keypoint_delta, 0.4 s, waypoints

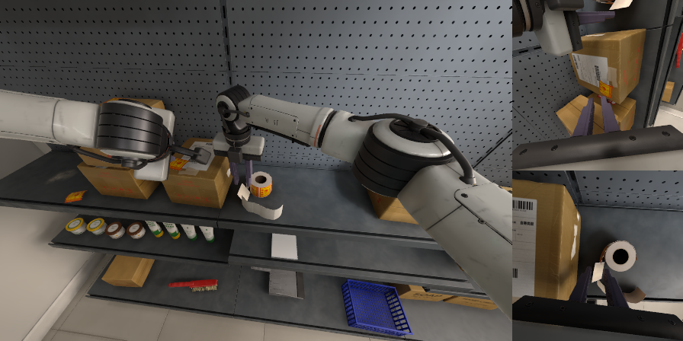R -44 392 397, 1 100 9, 98 1 -20, 30. L -230 266 375, -30 63 72, -12 72 -68, 17. Base. Head 5 41. Camera 1371, 0 66 75, 100 0 0

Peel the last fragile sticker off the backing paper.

R500511500496501501505501499 L520487468523520484501522485 E500500
